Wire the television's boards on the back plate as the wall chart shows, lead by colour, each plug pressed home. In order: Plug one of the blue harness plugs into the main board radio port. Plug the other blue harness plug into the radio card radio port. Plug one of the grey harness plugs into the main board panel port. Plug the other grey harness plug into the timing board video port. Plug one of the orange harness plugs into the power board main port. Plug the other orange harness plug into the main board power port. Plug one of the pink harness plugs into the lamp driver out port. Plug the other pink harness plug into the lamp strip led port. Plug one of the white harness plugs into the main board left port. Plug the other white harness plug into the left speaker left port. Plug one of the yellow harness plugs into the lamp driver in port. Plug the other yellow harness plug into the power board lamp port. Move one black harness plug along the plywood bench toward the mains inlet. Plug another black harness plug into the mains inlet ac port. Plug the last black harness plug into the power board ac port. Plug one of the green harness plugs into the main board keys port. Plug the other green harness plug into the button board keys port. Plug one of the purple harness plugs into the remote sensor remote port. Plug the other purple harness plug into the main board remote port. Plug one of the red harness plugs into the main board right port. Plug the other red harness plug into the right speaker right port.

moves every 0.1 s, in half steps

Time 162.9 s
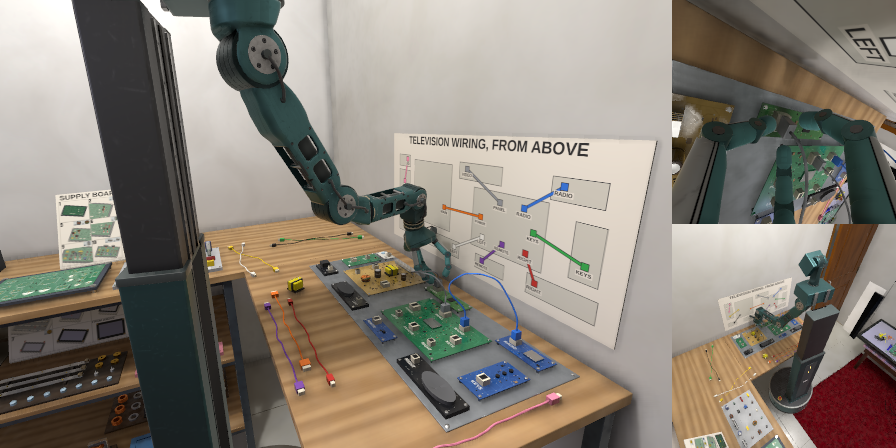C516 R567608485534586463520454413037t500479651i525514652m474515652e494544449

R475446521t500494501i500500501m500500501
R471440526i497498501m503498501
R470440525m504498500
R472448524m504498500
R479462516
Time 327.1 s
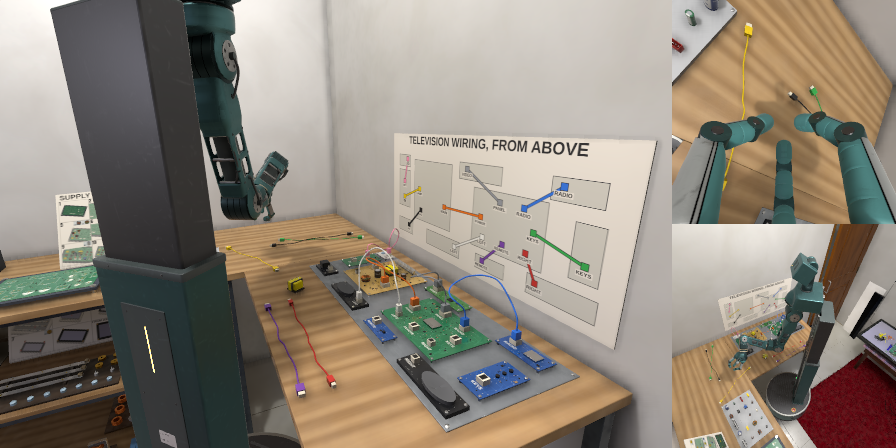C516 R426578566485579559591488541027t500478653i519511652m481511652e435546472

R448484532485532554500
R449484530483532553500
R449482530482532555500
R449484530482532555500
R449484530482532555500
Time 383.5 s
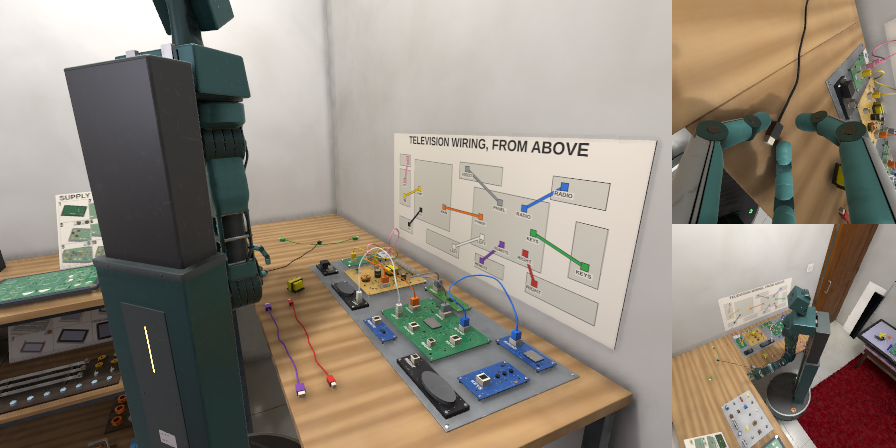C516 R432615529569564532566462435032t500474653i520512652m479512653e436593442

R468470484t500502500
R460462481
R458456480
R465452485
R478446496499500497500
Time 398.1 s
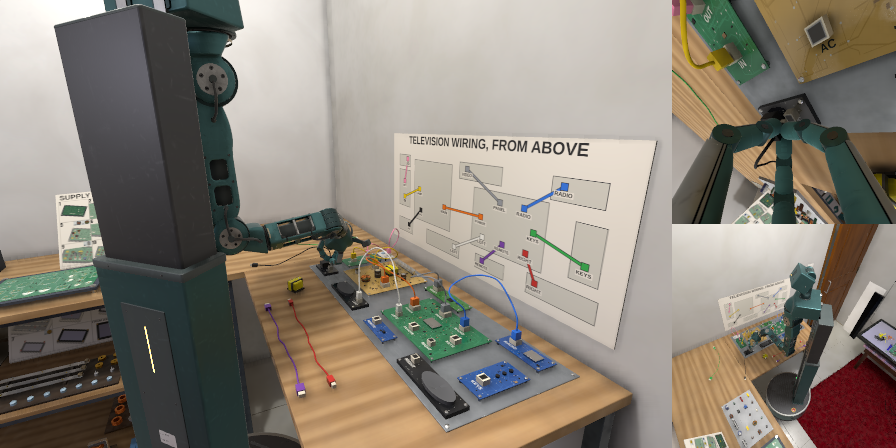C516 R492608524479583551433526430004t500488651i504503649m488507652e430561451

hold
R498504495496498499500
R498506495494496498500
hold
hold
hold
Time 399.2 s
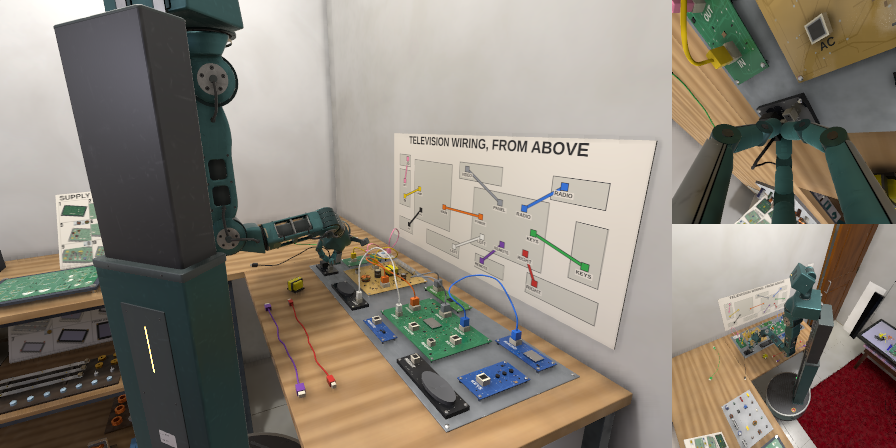C516 R491608524482585550434527430004t500488651i504503649m488507652e428561450

R499504496
R499508496
R499510496
hold
hold
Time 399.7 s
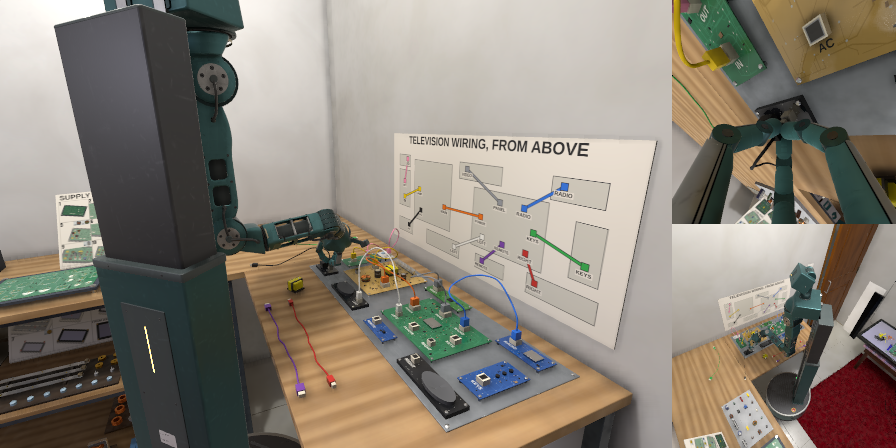C516 R492609524482585550434527430004t500488651i504503649m488507652e428561450

hold
R499504496498500499500
R499508497
R499512497496500499500
R497514497496500499500
R498514499496500499500
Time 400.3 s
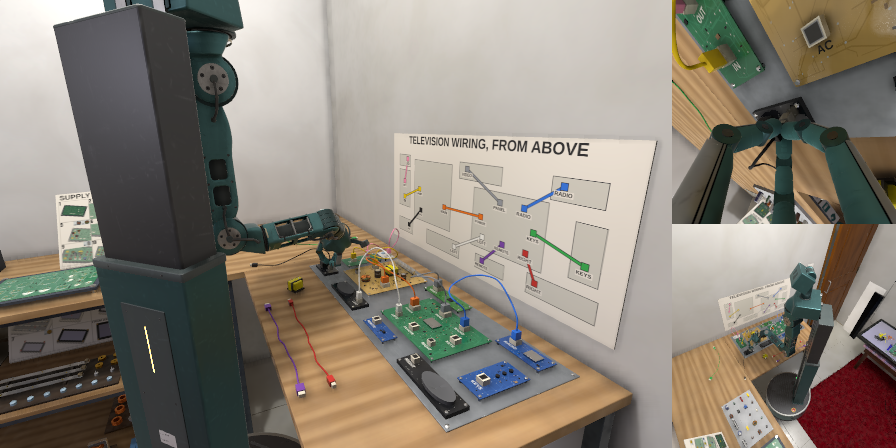C516 R492610524483586548434526429004t500488651i504503649m488507652e428561450

R498516499496500499500
R496518499496500499500
R496520499496500499500
R496518501496500501500
hold
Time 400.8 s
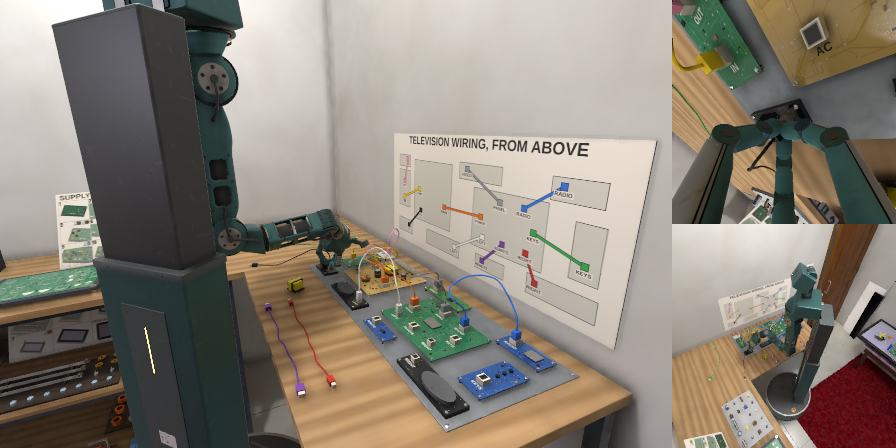C516 R492611524483587547435526429004t500488651i504503649m488507651e429561450

hold
R496518501
R496520501496500499500
R495520502
R494516504496500499500
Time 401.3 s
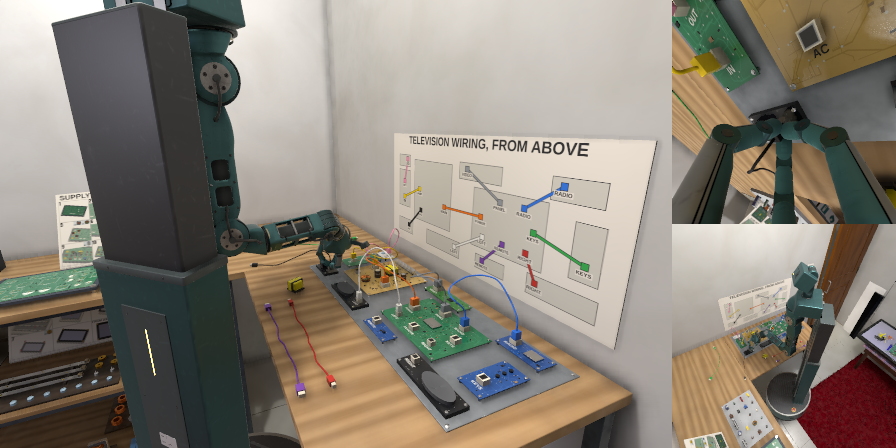C516 R492612524483587546434525429004t500489651i504503649m488507651e429561450

R494516504496500499500
hold
hold
R493518506496500499500
R493520506494500498500
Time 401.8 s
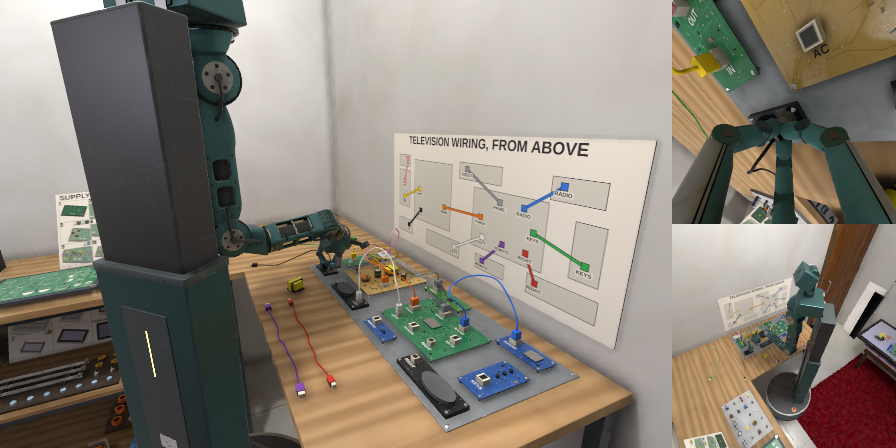C516 R492612524483588545435525429004t500489651i504503649m488507651e429561450

R493522506
R493524508494500498500
R493526508
hold
R493526508
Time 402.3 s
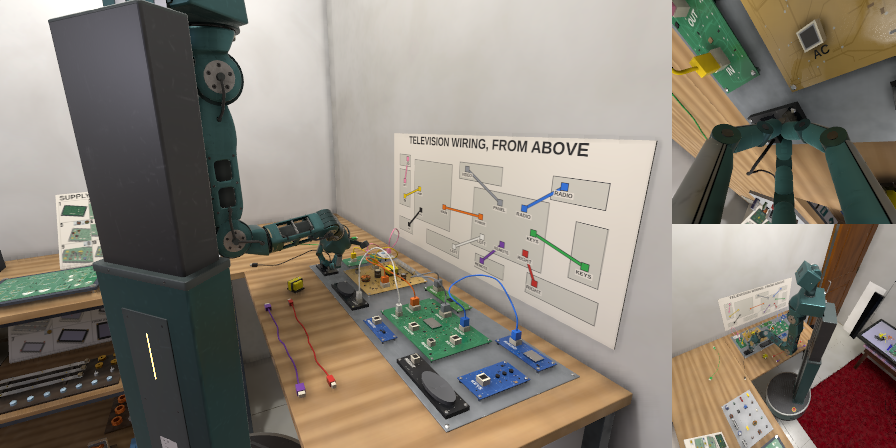C516 R492612524484588545435525428004t500489651i504503649m488507651e429561450

hold
hold
R494520504t500514493m519489489
R496512501498500499500t500501500i499500500m501500500
R496508499t500499500i501501500m499500500
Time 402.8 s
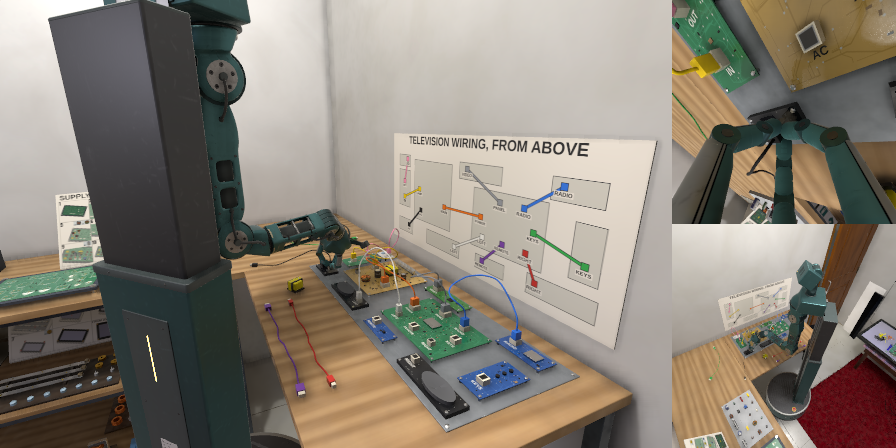C516 R492612523484588545435525428005t500488651i504503649m487508652e429561450

R496504499t500499500i502501500
R496498501500500500500t500498499i503502500m500500499
R496494499t500498499i503502500m500500499
R498488495t500496499i503502500m498501499
R501480492
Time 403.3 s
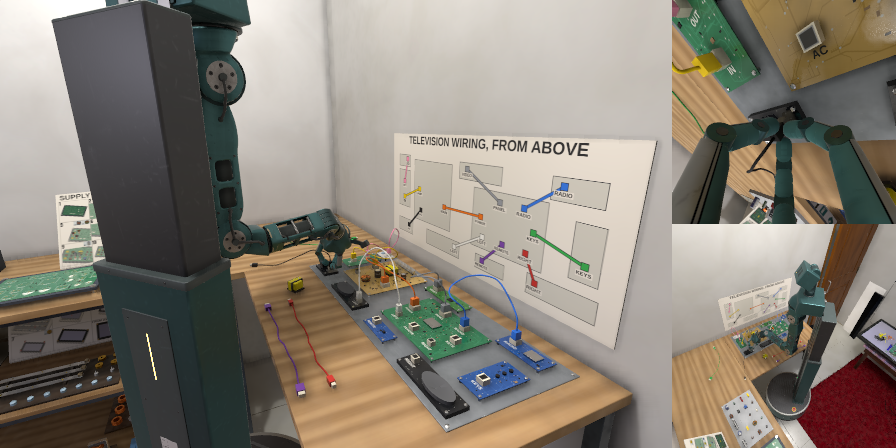C516 R492611523484588545435525428012t500484650i508504649m485509651e428561450

R503468486t500499500
R505456481t500499501i506503502m500500501
R507444470t500498502i507504503m500500501
R508434467i507504503m499500501
R510434467500500500500t500498501
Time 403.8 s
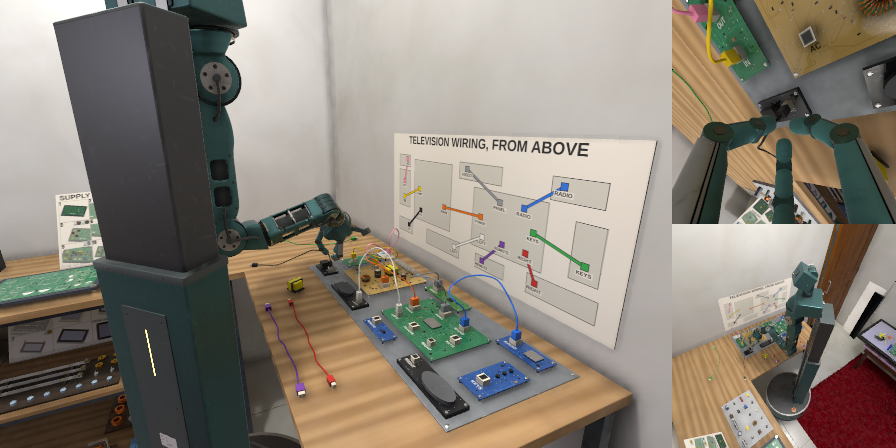C516 R493599519485588545435525428020t500481652i515508651m483510652e427561450

R508442471i503502501
R499450478504492501500
R487456489508482501500
R467468503514468497500
R444480518519454494500
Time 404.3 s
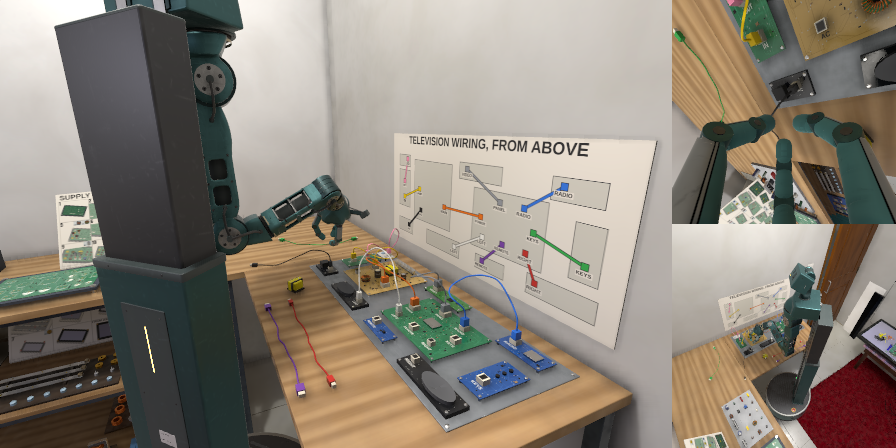C516 R490586518480586547444530422024t500480652i517510652m483510652e430561451

R428488529523444496500
R420492537525440496500
R419494541525440494500
R417498542525442494500
R417500542527442495500
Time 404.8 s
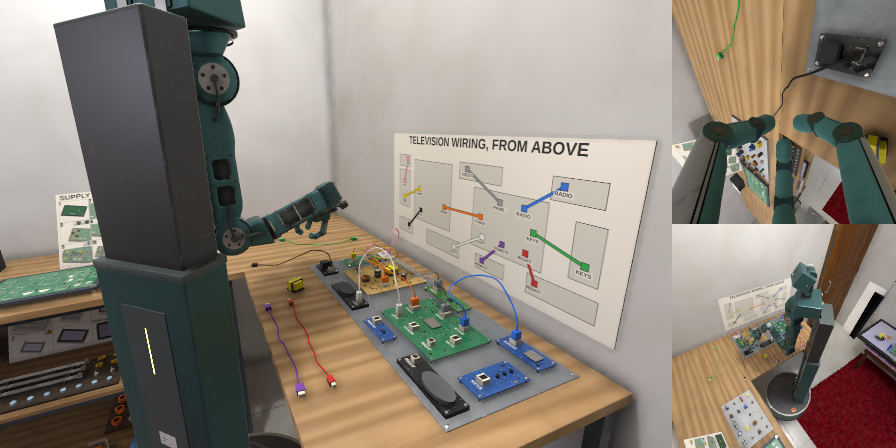C516 R471583526460577549489549414024t500480652i518510652m483510652e431561451

R417500542528440493500
R419500541528440493500
R420502539527442495500
R422506538527442495500
R423512536528442493500
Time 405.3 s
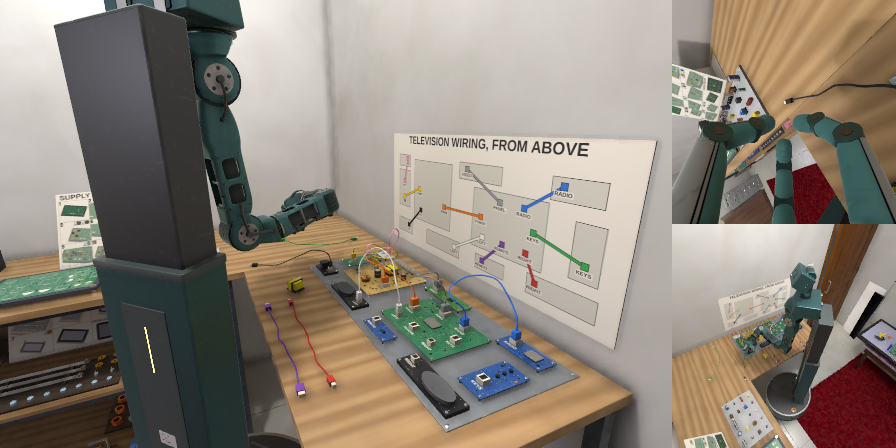C516 R450583537440569540534567434024t500480652i518510652m483510652e437561456

R426520533528444493500
R430530530527446495500
R438540524523452496500
R448548519519460494500
R463546514515470495500
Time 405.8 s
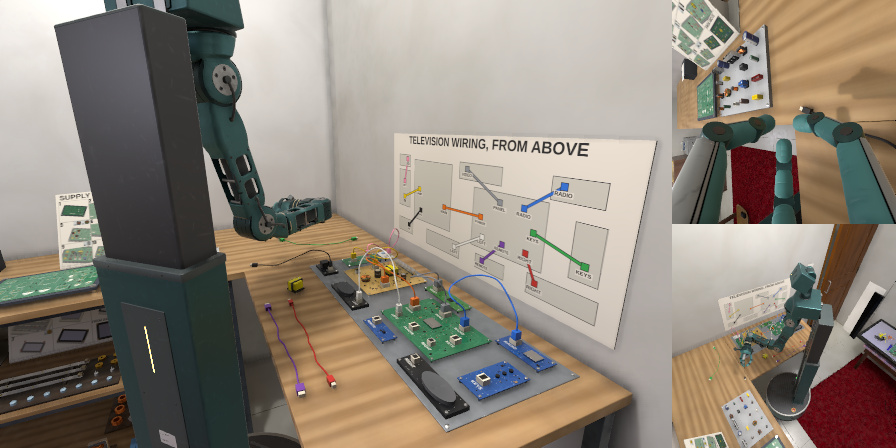C516 R434591545429565525559575472024t500480652i518510652m483510652e443559468

R474536507510480495500
R487518502
R495506496
R499500496500500500500
hold
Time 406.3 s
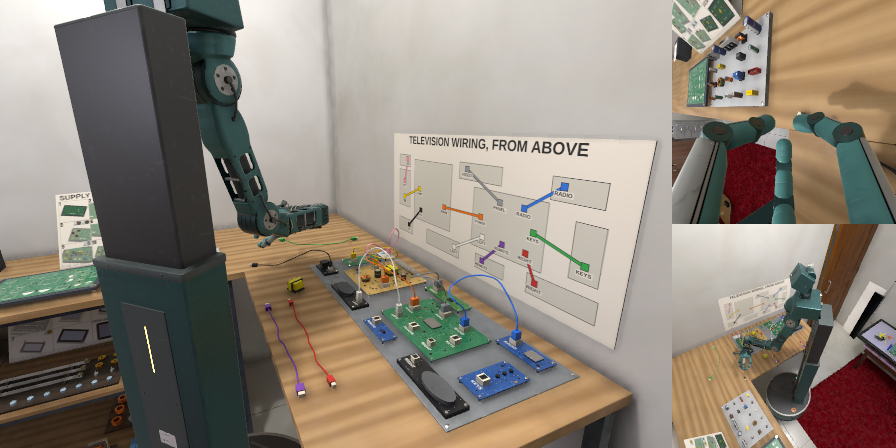C516 R431596546428566522563575481024t500480652i518510652m483510652e444557472

hold
hold
R497510497e524496539
R497526497e524512539
R497540497e524524539
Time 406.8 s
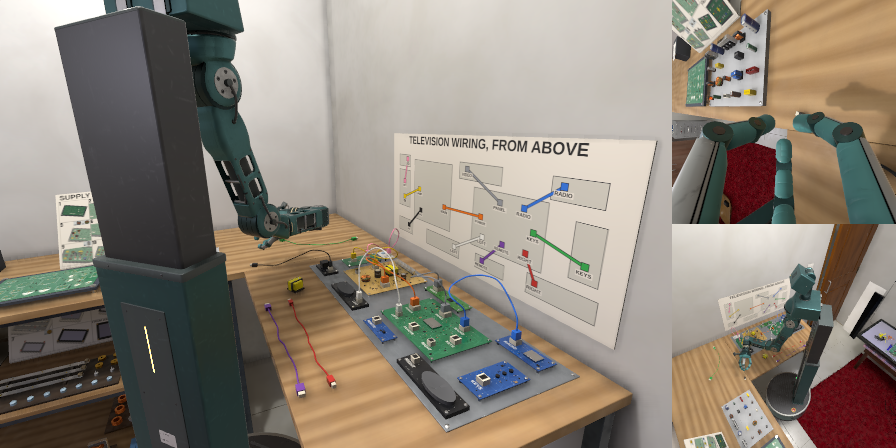C516 R431598546428566521563575481024t500480652i518510652m483510652e444560472

R499544497e524528539
R499538497e524524539
R497522497e523510536
hold
R498500495
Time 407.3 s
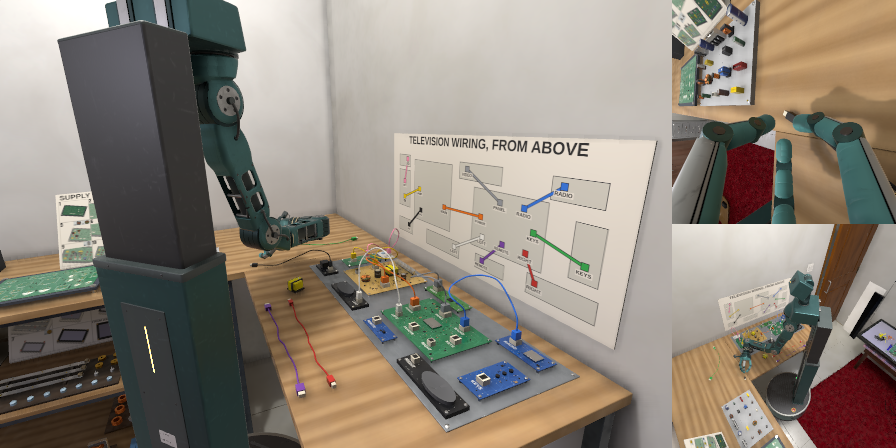C516 R431606546428566522563575481024t500480652i518510652m483510652e444568472

hold
hold
R496504499500498500500
R490512498500492500500
R483522500500486500500
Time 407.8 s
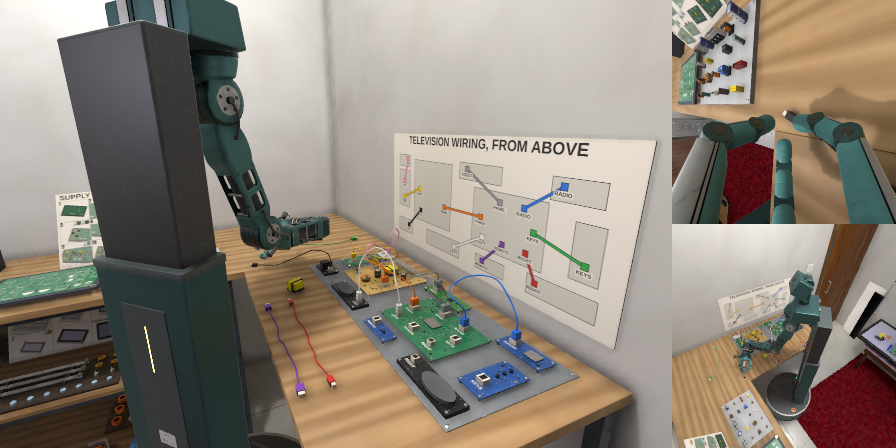C516 R430607546427566520563576483024t500480652i518510652m483510652e445567473

R478534503500482500500
R473538505500480500500
R470532502501486498500
R471522498
R477514494
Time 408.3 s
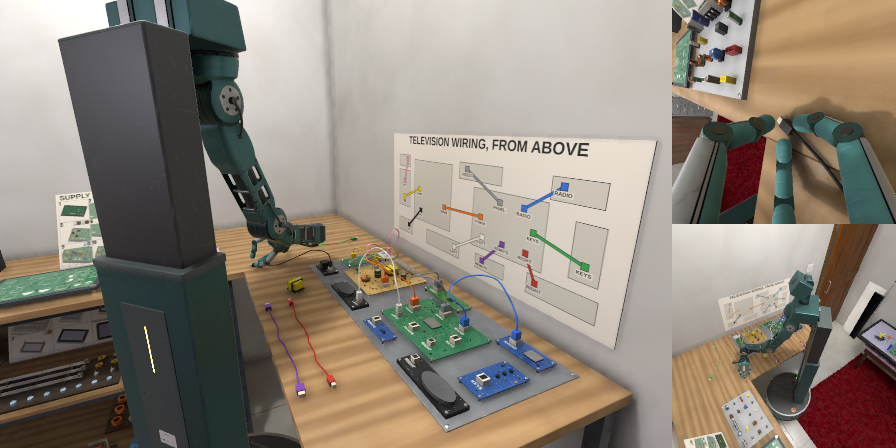C516 R424616547425566510565575491024t500480652i518510652m483510652e447564482

R483508494
R489502494
hold
hold
Rt500503500i499500501m501500501
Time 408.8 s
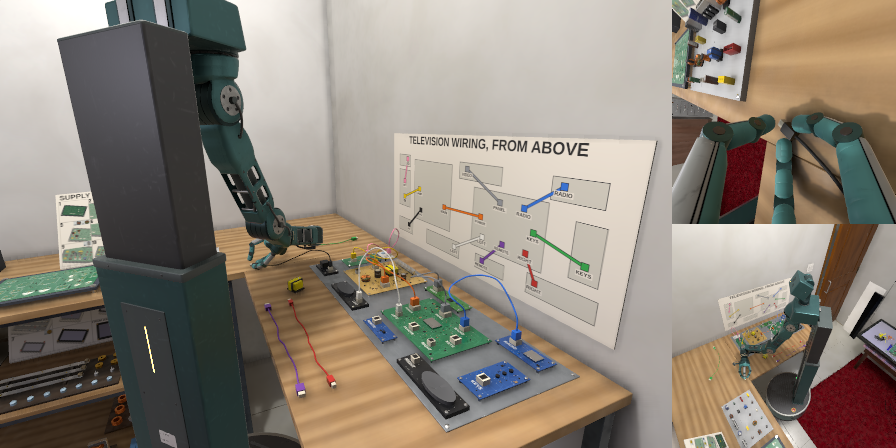C516 R422617547425565510565576491022t500480652i516510652m484509652e446564482

Rt500505500i498499501m503498501
Ri498499501
Rt500505500i497498501m503498501
Rt500505500i501501501m499500500
Rt500505500m499500500
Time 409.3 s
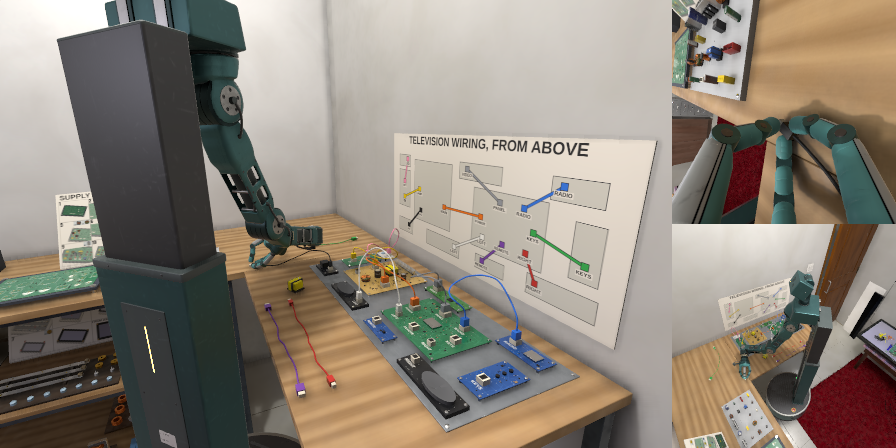C516 R422617547425565510565576490013t500487652i513508652m487508653e446564482

Rt500505500
Rt500505500
Rt500505500
Rt500502499i497498499m503498499
Rt500511492i484491490m517490490
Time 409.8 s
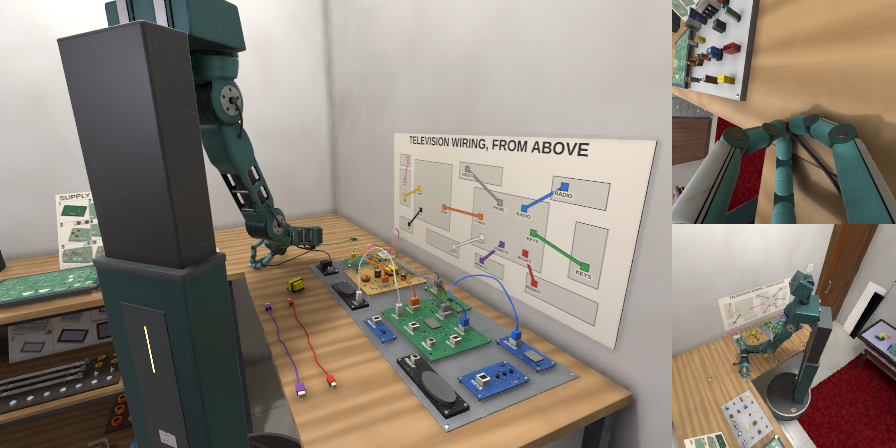C516 R422617547425566510565576490008t500493652i513508652m487507652e446564482

Rt500521485i472484480m528484479
Rt500524482i467481473m533481472
Rt500520485
Rt500519486
Rt500518488m533482472
Rt500517488i468482473
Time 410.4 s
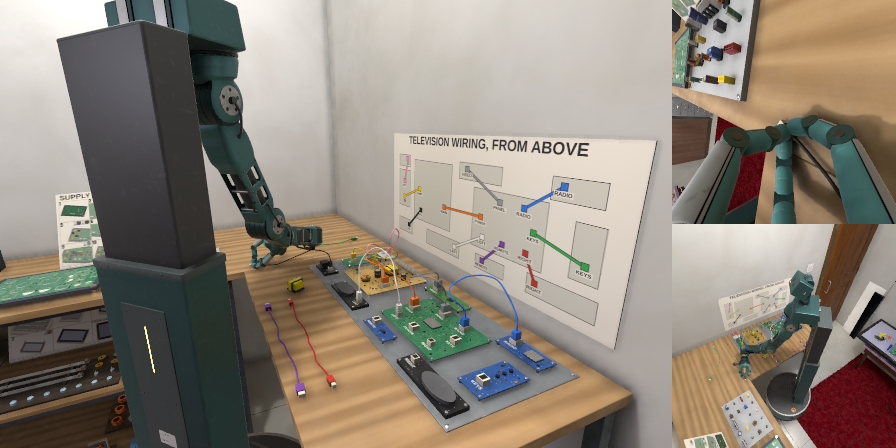C516 R422617547425565510565576491001t500499648i511506651m489506651e446564482

Rt500497502
Rt500496503
Rt500494504
Rt500495504
hold
Rt500498502
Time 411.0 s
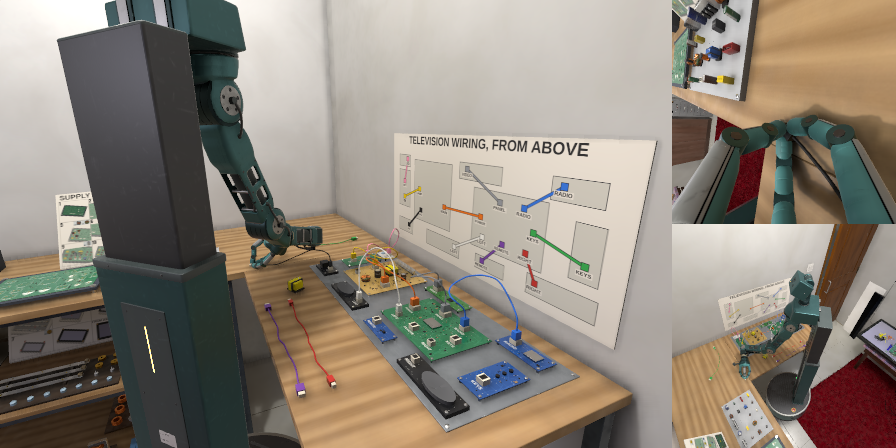C516 R422617547425566510565575490005t500493653i511506651m489506651e446564482

hold
hold
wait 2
R497490497
R497478497e524458545
R497460497e523438547
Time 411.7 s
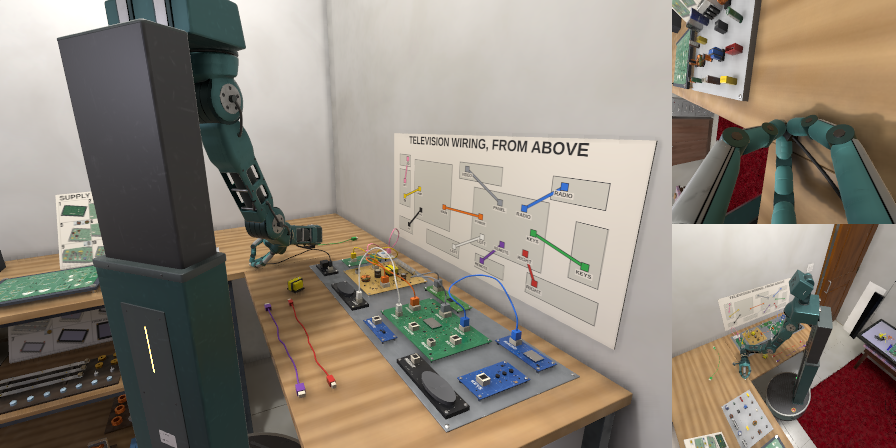C516 R422615547425565510565576490005t500493653i511506651m489506651e446563481

R500444500e524428545
R500438500e521432542
R499442497e521434542
R498452499e525430548
R500468500e527434555
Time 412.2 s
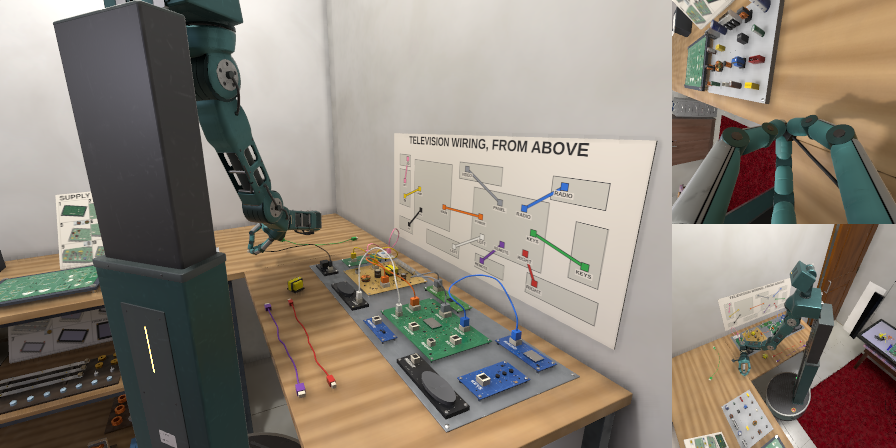C516 R422603547425566510565576490005t500493653i511506651m489506651e446552481

hold
hold
hold
hold
hold
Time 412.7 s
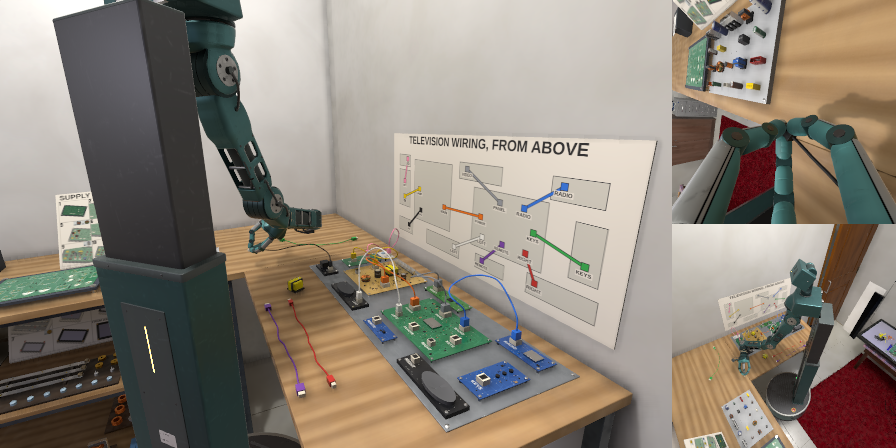C516 R422602547425566510565576490005t500493653i511506651m489506651e446549481

R508484496503504492500
R519472494505510487500
R536460490504518478500
R545454482500524472500
R560446475495532466500
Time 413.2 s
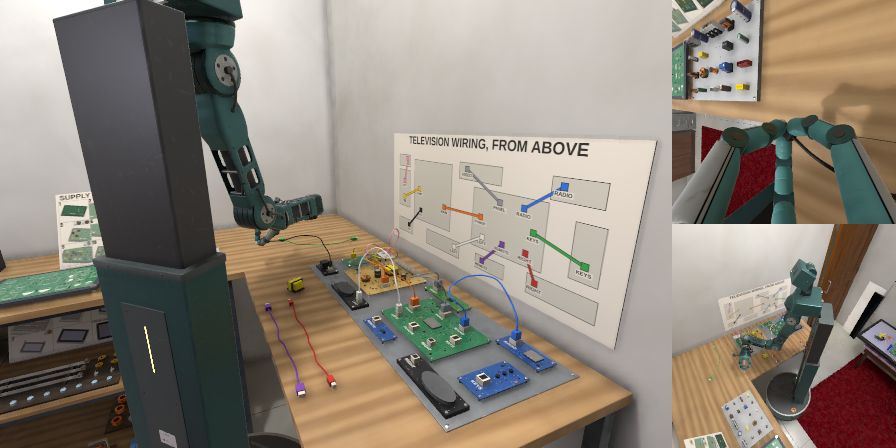C516 R431594545440577520575563481005t500493653i511506651m489506651e442553471

R575438470492540465500
R588438468483546466500
R595446469477550470500
R598458470474554473500
R600468471473554475500
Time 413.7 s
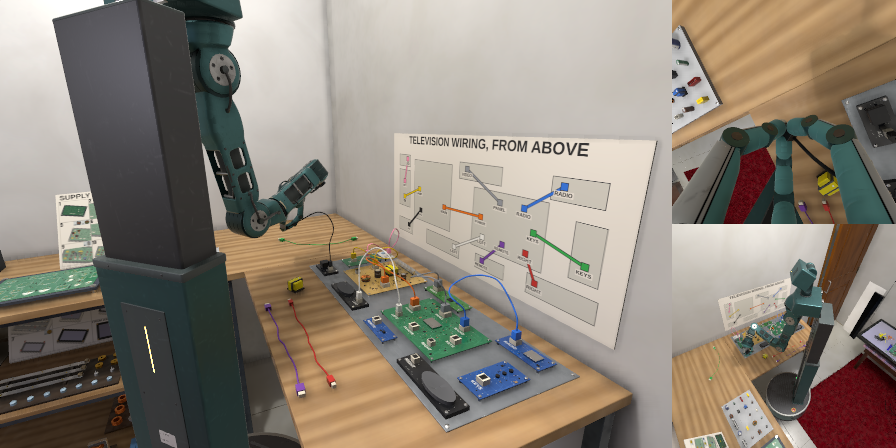C516 R456581538474594523571535439005t500493653i511506651m489506651e440555462

R600478471472554477500
R599484468472556477500
R602492467472556477500
R603500468473554475500
R600512471471546474500
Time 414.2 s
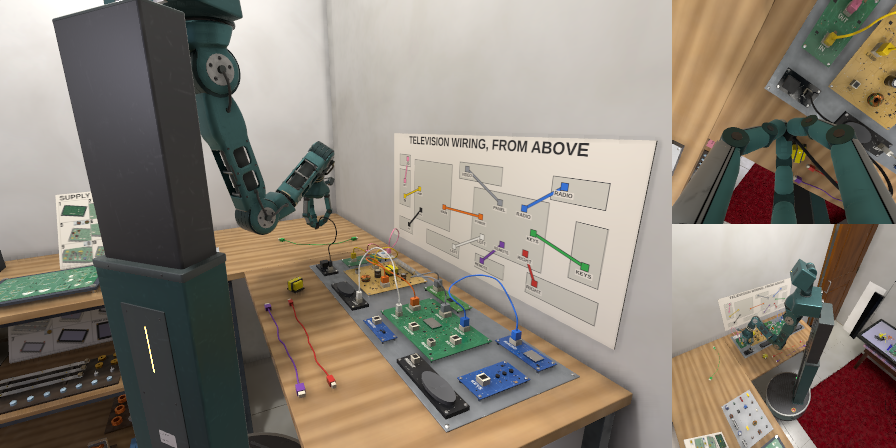C516 R483578530501600505537505407005t500493653i511506651m489506651e445554465

R593526472468536476500
R587546472459524479500
R581564472450514480500
R570574472441502481500
R559576473438490484500
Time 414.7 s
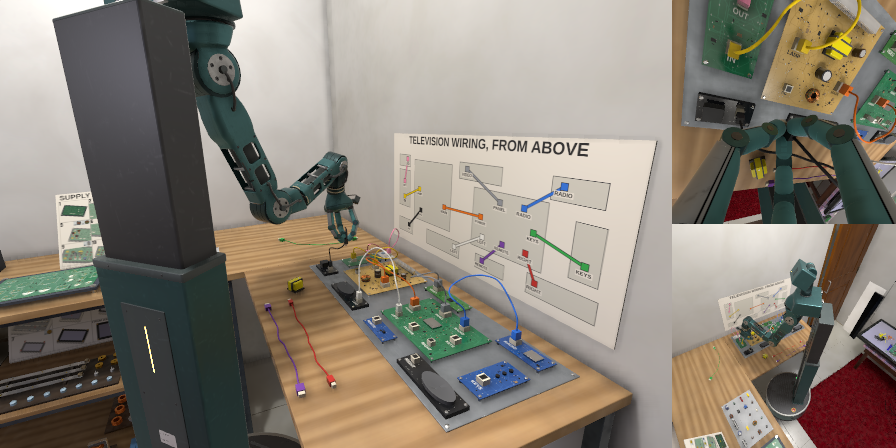C516 R505592522517592463520460410005t500493653i511506651m489506651e452550474

R543566475443482488500
R529556479452478491500
R514546486472482496500
R503542492
R498534495
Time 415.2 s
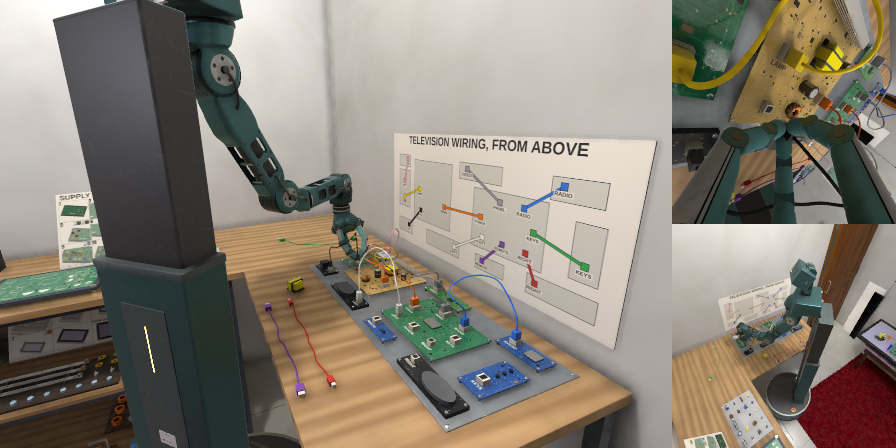C516 R512605519526577442527436428005t500493653i511506651m489506651e457545483

R495528496
R497516497501500498500
hold
hold
R497498497
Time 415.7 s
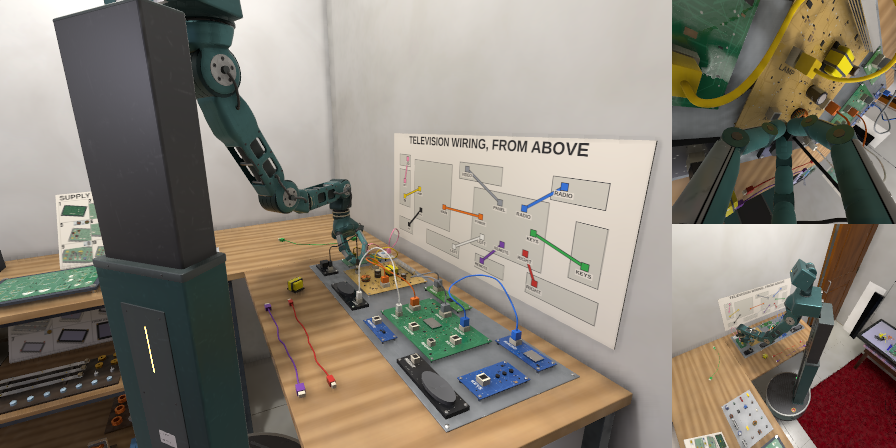C516 R512608518527576441527436428005t500493653i511506651m489506651e457545483

hold
hold
R500494500
R501492504
hold
hold
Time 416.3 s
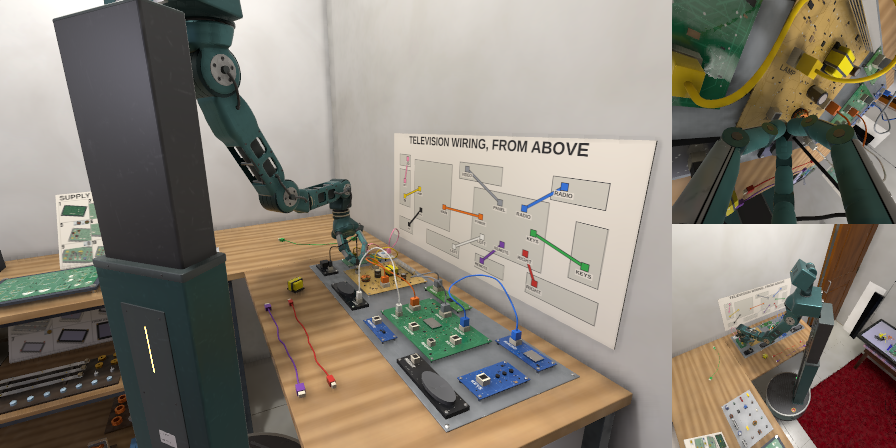C516 R512608519526576441527436428005t500493653i511506651m489506651e457545484

hold
hold
R501496498506500500500
R501498496510502502500
R501500496509502503500
R499500496508502503500
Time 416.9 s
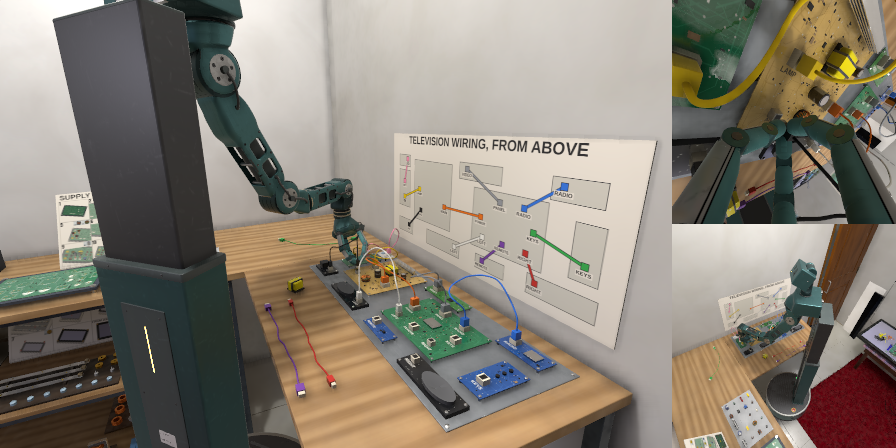C516 R512608519524579444527439426005t500493653i511506651m489506651e457546482

hold
hold
R499498497
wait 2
R499498496
R499500496503502499500
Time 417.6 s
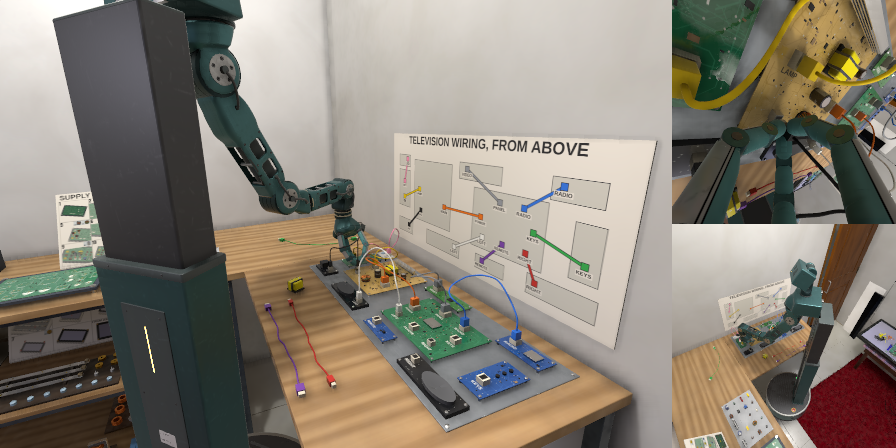C516 R512609519524580445527440424005t500493653i511506651m489506651e457546482

R497502497
R497504497
hold
R499502497
R499502497
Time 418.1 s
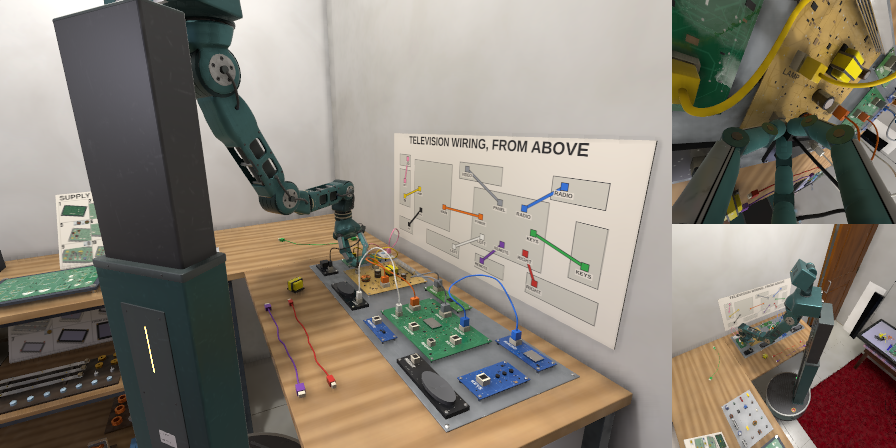C516 R512610518523581445527441424005t500493653i511506651m489506651e457546482

R499504497
hold
hold
hold
R499502496
R500506494504502501500
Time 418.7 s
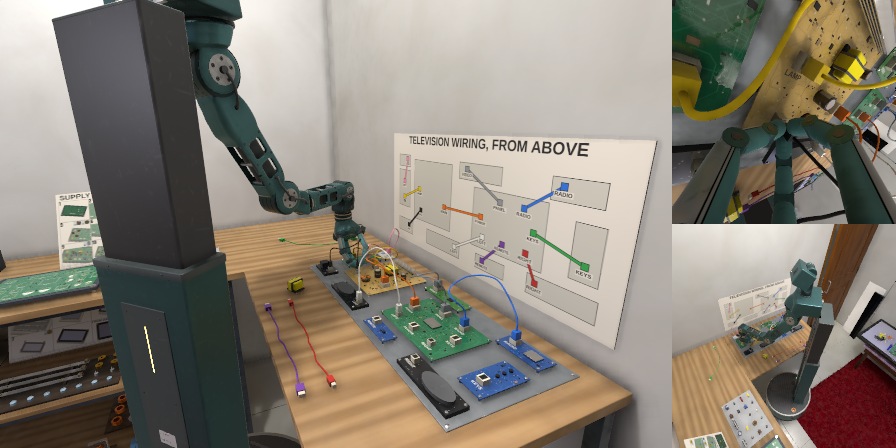C516 R512611518523581445527441424005t500493653i511506651m489506651e457546482

R500510494506502502500
R501512492506500502500
R501514492506500500500
R501516492506500500500
R501514492t500508493
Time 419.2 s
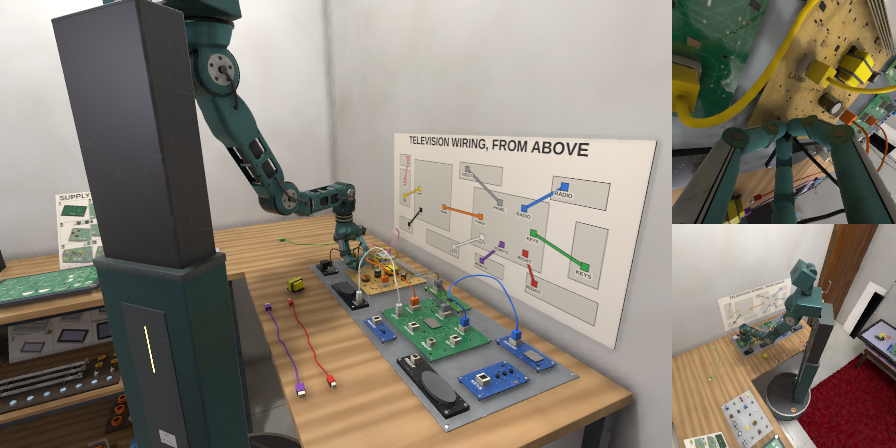C516 R512613518522583448527444422005t500494652i511506650m489506651e458546481

R501514492504500501500t500510490
Rt500512488
Rt500512490
Rt500510494
Rt500509499
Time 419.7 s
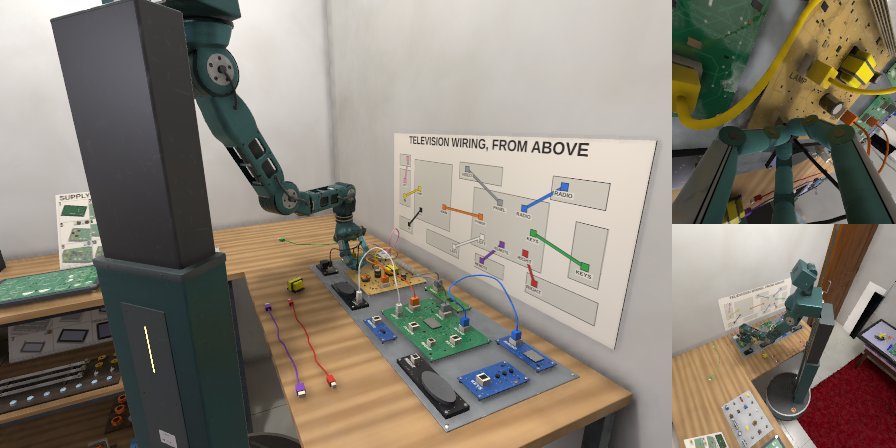C516 R512613518521583448527444422001t500499646i511506650m489506651e458546481

R502512490
R502512490t500505499i479488486m521488486
R502508490t500500498i496498498m504498498
R501504492t500499498i500500499m499500500
R500500494t500498499i501500500
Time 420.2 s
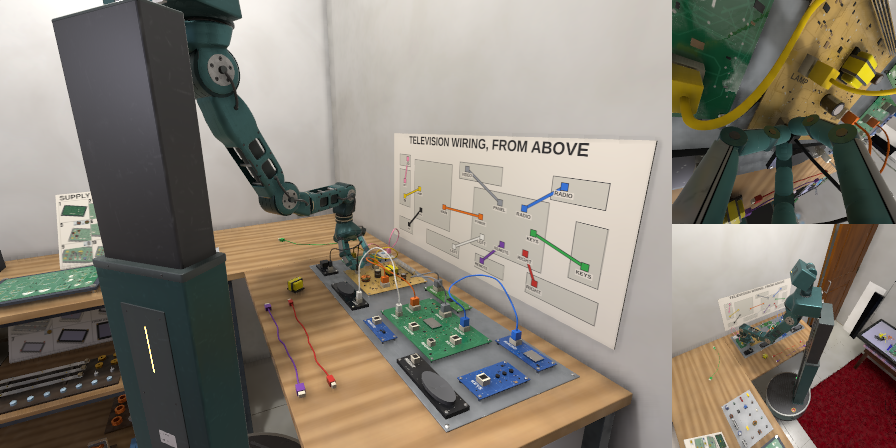C516 R512613519521583449528445421004t500499646i513507650m487507651e458546481

R499494496501500498500t500497500i501500500m499500500
R498492495t500496500i501501500m499501500
R497488497t500487503i506503501m495503500
R497484501t500484504i507504501m493504500
R495478509t500487505i507504501m495503501
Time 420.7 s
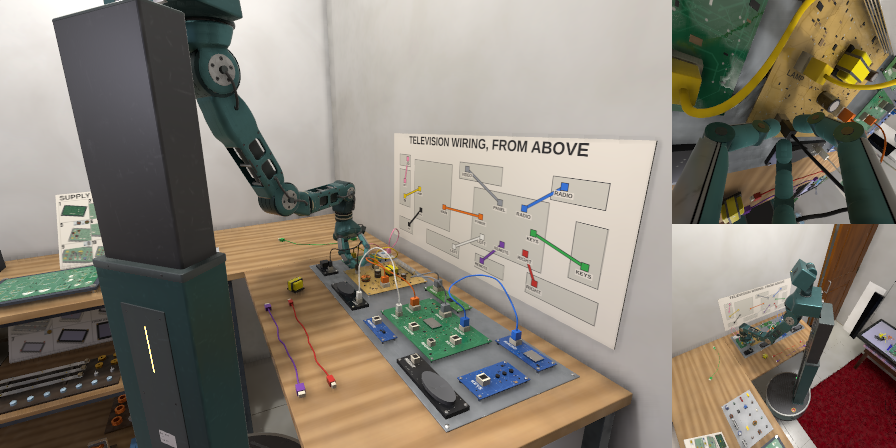C516 R512611519522583449527444422023t500484649i519511652m482511651e457546481

R491466518t500492503i502501501
R487456525t500496502
R484444532
R482436536
R483428541
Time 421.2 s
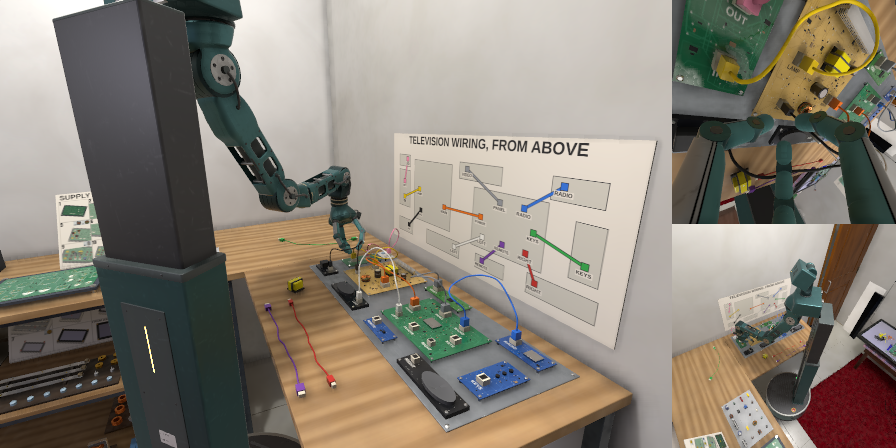C516 R508598527522583449528444422028t500478652i520511652m480511652e457545485

R484430539
R485436535
R489444530501498498500
R491448524495492496500
R494454523488484491500
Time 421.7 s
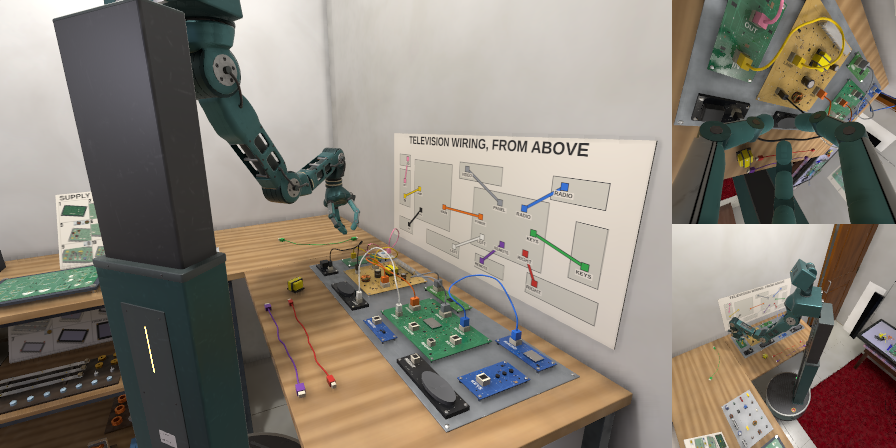C516 R505584535525581447530441425028t500478652i519511652m480511652e458541492

R498460523478472484500
R499464525470462478500
R500462528464456476500
R500462530464454476500
R501460532465454479500
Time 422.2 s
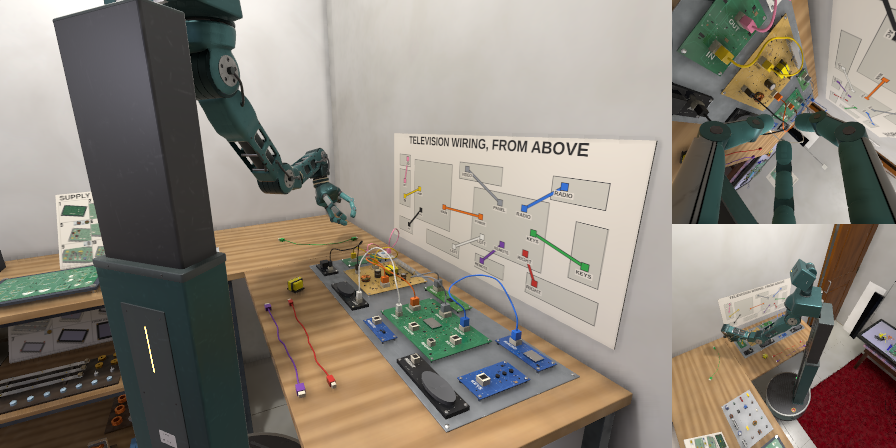C516 R506577540557555438539416462028t500478652i519511652m480511652e453536502

R502460535467454479500
R502458535469454480500
R501456537468454482500
R501454537468454484500
R503454537469454485500
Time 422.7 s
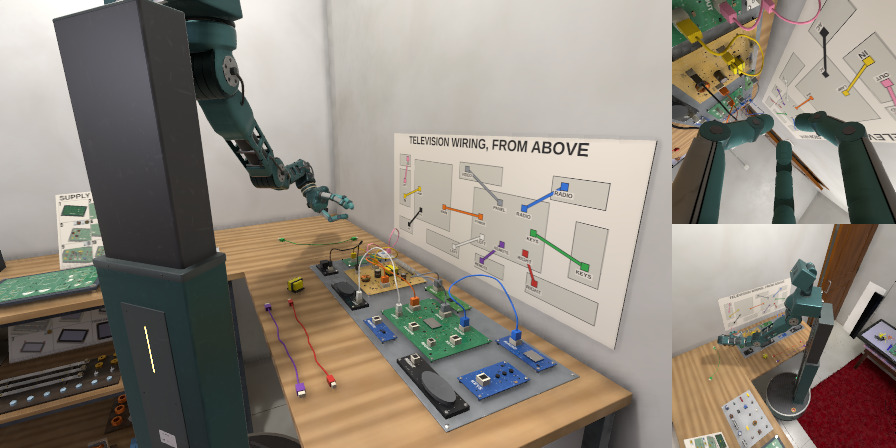C516 R507572548585524452535407515028t500478652i519511652m480511652e446532509

R501452537471454487500
R501450537468456488500
R501450537466458488500
R501450537466458490500
R500448536465458491500
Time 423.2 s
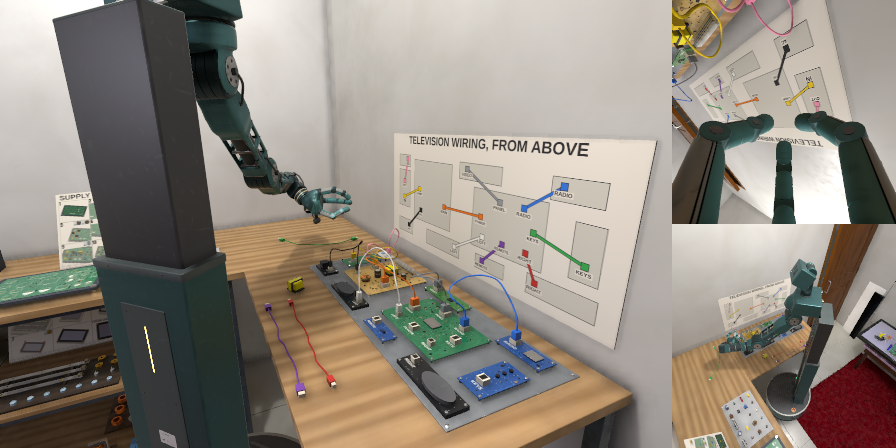C516 R508568556598504483515424563028t500478652i519511652m480511652e440532510

R499448532464460493500
R497448531462462493500
R498446533460462494500
R498448533458464493500
R498450533456464492500
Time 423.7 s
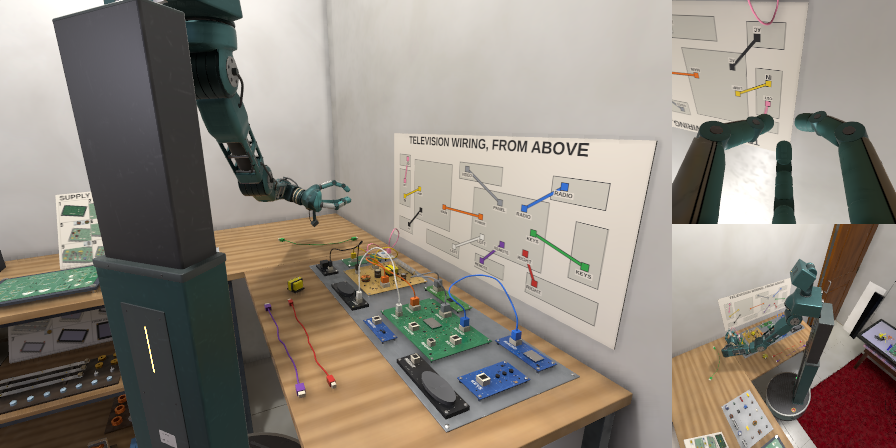C516 R507564565599502515487462592028t500478652i519511652m480511652e437537505

R497454533453466494500
R497454533453466494500
R497456533451468493500
R495462532450468492500
R497464533450468492500
